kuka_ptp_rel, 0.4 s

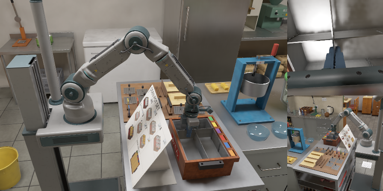R joints 14 44 -2 95 2 40 -16, 589 -149 85, 0 0 -100, -2 -100 0, 2. Torso joints 605. Base. Camera 228 -1004 859, 13 84 -52, 99 -15 1

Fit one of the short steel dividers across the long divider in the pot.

PTP_REL {A1 0.04, A2 1.08, A3 0.06, A4 0.01, A5 0.04, A6 -1.09, A7 -0.02}
GRIP(0.0)
